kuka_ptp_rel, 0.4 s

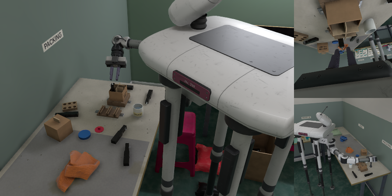R joints 46 92 -94 74 -36 102 76, 723 29 153, -57 56 -60, -69 -72 -1, 22. Torso joints 614. Base. Camera -415 649 915, 66 -49 -57, -60 -80 -2

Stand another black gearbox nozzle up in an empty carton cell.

PTP_REL {A1 -8.66, A2 3.31, A3 -5.31, A4 -9.73, A5 -5.13, A6 8.51, A7 -16.43}
GRIP(38.0)
SET_torso({t1 1.1})
